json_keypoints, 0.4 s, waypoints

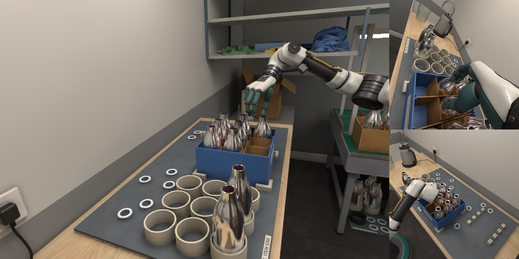R 471 -492 1153, 16 15 -98, 71 67 22, 45, tips 15 17 124, 24 77 126, 6 77 126, -10 40 66, -22 39 59. Base. Camera 607 330 1409, 11 -93 -36, -99 -9 -5
{"arm": {"points": [452.2, -510.4, 1270.0, 448.2, -513.6, 1145.8, 494.5, -470.1, 1160.2], "thumb": [15.0, 16.9, 124.3], "index": [23.6, 76.6, 125.6], "middle": [5.9, 77.2, 125.8], "ring": [-9.8, 40.1, 65.9], "little": [-21.5, 39.3, 59.1]}, "base": [0.0, 0.0, 0.000]}

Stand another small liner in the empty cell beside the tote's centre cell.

{"arm": {"points": [500.4, -360.9, 1273.7, 497.0, -363.0, 1149.4, 543.1, -319.2, 1164.7], "thumb": [15.1, 16.6, 124.3], "index": [23.6, 76.8, 125.6], "middle": [5.9, 77.3, 125.8], "ring": [-9.9, 40.7, 65.3], "little": [-20.8, 38.9, 59.2]}, "base": [-0.2, -0.2, 0.000]}
